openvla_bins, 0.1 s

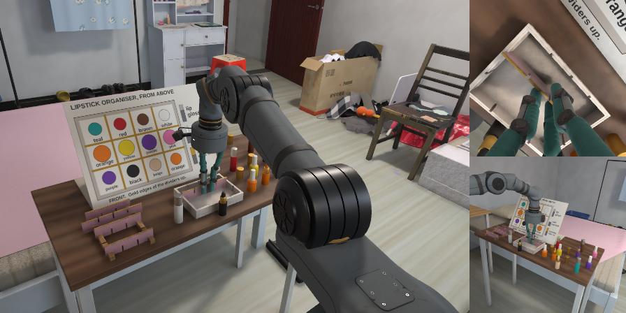R -85 91 1028, -9 88 47, -60 -42 68, 17. Base. Camera 1375, 6 -87 -48

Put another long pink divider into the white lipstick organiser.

128 124 126 128 128 128 33 128 128 128
